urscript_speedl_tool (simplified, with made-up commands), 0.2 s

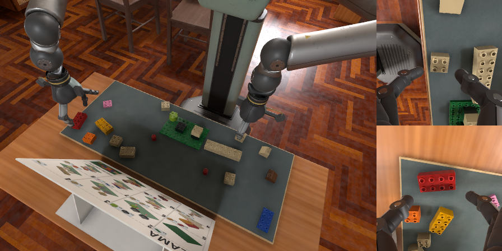R -358 623 504, 1 100 -1, 22 0 98, 77, tips 0 -48 145, 23 100 131, 0 47 147, -23 101 131. L 223 624 453, 0 100 -1, -53 -1 -85, 46, tips 0 32 145, 23 -103 129, 0 -31 146, -23 -102 129. Base. Camera 688, 4 80 59, 100 -5 0

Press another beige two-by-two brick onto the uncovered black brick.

right: speedl(in_tool([0.060, -0.009, 0.005, 0.00, 0.00, -0.03]), a=5)
right: rq_move(98)
right: set_thumb([0.000, 0.000, 0.000])
right: set_index([0.000, 0.000, 0.000])
right: set_middle([0.000, 0.000, 0.000])
right: set_ring([0.000, 0.003, -0.005])
left: speedl(in_tool([0.000, 0.000, 0.000, 0.00, 0.00, 0.00]), a=5)
left: rq_move(162)
left: set_thumb([0.000, 0.000, 0.000])
left: set_index([0.000, 0.000, 0.000])
left: set_middle([0.000, 0.000, 0.000])
left: set_ring([0.000, 0.000, 0.000])
set_base([0.000, 0.000, 0.00])
